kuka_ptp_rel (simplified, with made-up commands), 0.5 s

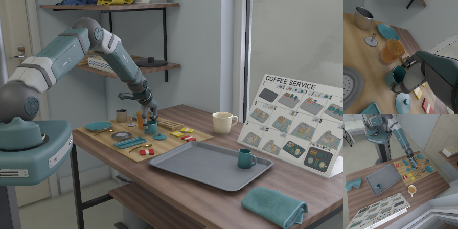R joints -66 58 76 10 0, 334 648 50, 0 0 -100, 41 91 0, 33, tips 15 13 124, 15 79 125, 6 44 66. Torso joints 623. Base. Camera 508 -963 586, -5 96 -29, 100 4 -2

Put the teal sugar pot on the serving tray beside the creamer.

PTP_REL {A1 6.51, A2 -8.08, A3 8.29, A4 -0.35, A5 -0.07}
GRIP(18.8)
SET_middle({middle_x 0.0, middle_y 0.5, middle_z -1.6})
